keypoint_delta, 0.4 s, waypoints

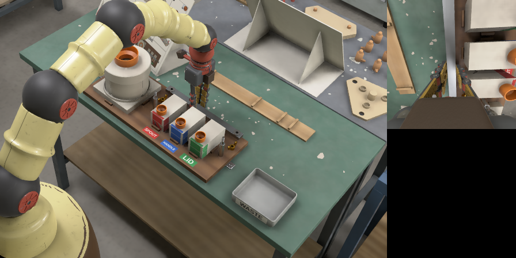R 89 1286 1249, 0 100 1, -66 1 -76, 23. Camera 1316, 5 75 66, 100 -6 0

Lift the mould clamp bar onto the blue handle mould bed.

R499507500511500511491500488
